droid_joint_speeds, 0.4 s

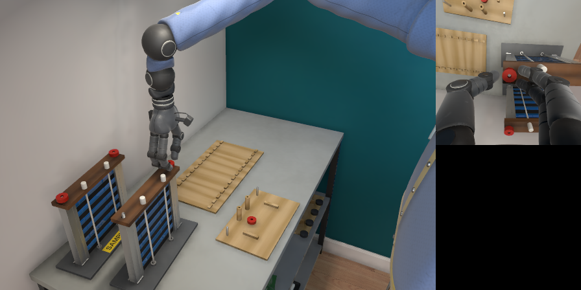R joints 103 28 -114 95 -71 10 63, 808 -135 280, -1 0 -100, -7 100 0, 35, tips 0 -29 177, 15 28 177, -15 28 178. Torso joints 866. Base. Camera 218 637 907, 41 -75 -52, -88 -47 -2

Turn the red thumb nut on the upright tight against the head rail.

[0.07, -0.05, -0.14, 0.00, 0.11, 0.05, -1.29, 0.77, 0.000, 0.000, 0.000, 0.000, 0.002, 0.003, 0.000, 0.000, 0.000, -0.001, 0.000, 0.000, 0.000]
